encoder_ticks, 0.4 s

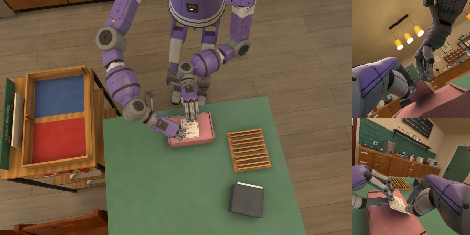R joints 88 19 -77 57 124 -48 -50, 578 56 962, -14 43 -89, 41 85 34, 3, tips 15 38 125, 21 56 126, 4 56 125, -12 56 122. L joints 28 11 -46 102 -81 -67 86, 520 80 957, 83 27 -49, -45 -21 -87, 0, tips 16 -41 123, 21 -52 125, 5 -53 124, -12 -49 121. Torso joints 480. Base. Camera 888 125 2005, -33 -9 -94, -20 98 -2
3044,2267,1171,2698,3459,1507,1484,3,15,38,125,21,56,126,4,56,125,-12,56,122,2361,2172,1519,3206,1128,1282,3029,0,16,-41,123,21,-52,125,5,-53,124,-12,-49,121,480,0,0,2048

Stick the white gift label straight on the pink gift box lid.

3024,2218,1137,2698,3449,1574,1495,2,15,38,125,21,56,126,4,56,125,-12,57,122,2349,2172,1509,3179,1104,1276,3067,0,18,-52,120,20,-43,122,5,-47,121,-12,-50,121,480,0,0,2048
